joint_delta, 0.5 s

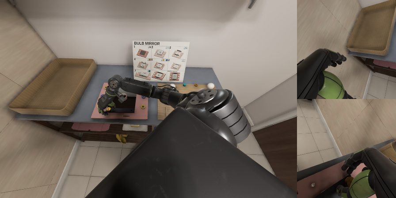R joints 36 26 -41 90 67 -74 -44, 468 -79 45, 1 0 -100, 17 98 0, 33, tips 15 22 125, 24 71 126, 6 70 125, -10 40 67, -22 40 59. L joints 114 62 -73 111 87 -97 48, 440 274 451, 0 0 -100, -100 0 0, 96, tips 15 12 123, 21 -106 124, 4 -106 125, -13 -107 122, -28 -104 102. Torso joints 461. Base. Head -44 55. Camera 74 -49 619, 41 -40 -82, -69 -72 0

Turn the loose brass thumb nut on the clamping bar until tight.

R527486503442516497466503t499499500i500502500m500501500r500500500l500500500 L500499500499499500500500 B500500500 E501500
